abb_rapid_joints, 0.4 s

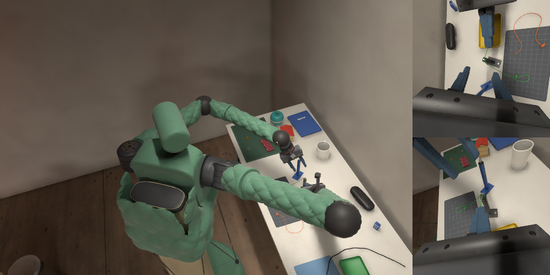R joints 47 124 -98 134 18 13 -132, 334 -584 163, 66 39 -64, 47 -88 -5, 0. L joints 81 -16 -94 96 -105 59 -46, 404 -532 220, -11 -50 -86, -36 82 -44, 50. Torso joints 799. Camera -723 -627 1695, 60 33 -73, 33 -93 -15
T_ROB_R: MoveAbsJ [46.9,124.0,-98.4,134.3,17.9,13.0,-131.6], vmax, fine, tool0;
T_ROB_R: g_MoveTo 0.0;
T_ROB_L: MoveAbsJ [80.9,-16.0,-94.1,95.7,-105.3,58.6,-46.4], vmax, fine, tool0;
T_ROB_L: g_MoveTo 50.2;
Set_torso [799.3];

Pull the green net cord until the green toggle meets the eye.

T_ROB_R: MoveAbsJ [45.8,130.7,-104.0,133.8,16.0,19.9,-136.3], vmax, fine, tool0;
T_ROB_R: g_MoveTo 0.3;
T_ROB_L: MoveAbsJ [84.3,-14.8,-90.3,99.6,-102.7,61.7,-44.2], vmax, fine, tool0;
T_ROB_L: g_MoveTo 55.2;
